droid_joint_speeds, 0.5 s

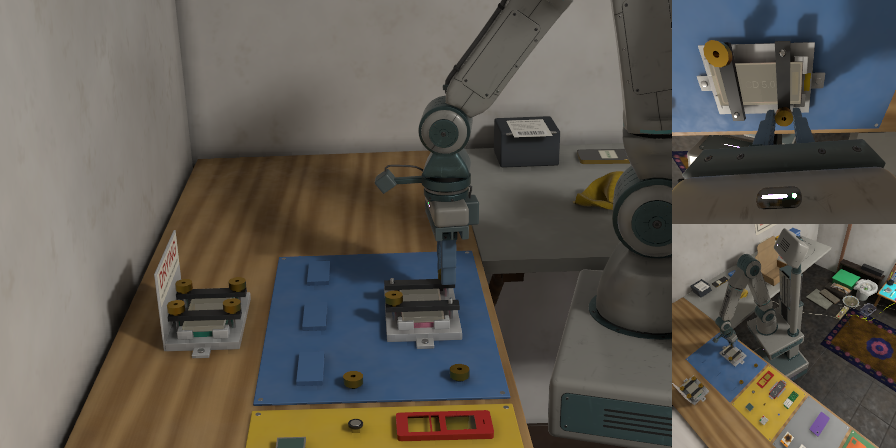R joints -3 3 5 142 -1 35 -13, 345 40 857, 0 0 -100, 37 -93 0, 25. Torso joints 416. Camera 39 1336 1484, 32 -87 -38, -94 -33 -5

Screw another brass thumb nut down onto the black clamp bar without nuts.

[-0.09, 0.00, -0.10, 0.00, 0.01, 0.00, 2.16, 0.85, 0.000]
